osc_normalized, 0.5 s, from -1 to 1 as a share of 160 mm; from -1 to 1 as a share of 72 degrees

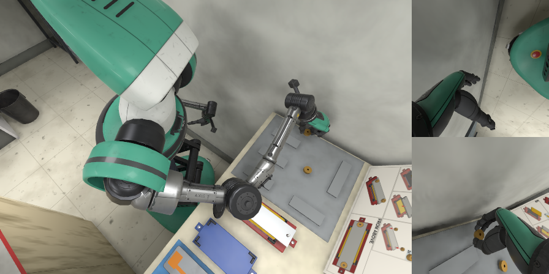R 585 110 919, 1 0 -100, 99 17 1, 19, tips 15 29 124, 24 60 125, 6 65 125, -10 40 60, -21 40 54. L 96 308 605, -80 -2 -60, -51 -51 69, 96, tips 15 12 123, 21 -106 124, 4 -106 125, -13 -107 122, -28 -104 102. Base. Camera 275 -340 1574, -10 50 -86, 99 13 -4

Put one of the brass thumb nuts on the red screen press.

[-0.164, -0.624, 0.093, 0.000, 0.001, 0.196, 0.92, 0.000, 0.000, 0.000, 0.000, 0.000, 0.000, 0.000, 0.000, 0.000, 0.001, 0.010, -0.019, -0.004, 0.010, -0.018, 0.000, 0.000, 0.000, 0.000, 0.000, 0.000, -1.00, 0.000, 0.000, 0.000, 0.000, 0.000, 0.000, 0.000, 0.000, 0.000, 0.000, 0.000, 0.000, 0.000, 0.000, 0.000, 0.000, 0.000, 0.000]
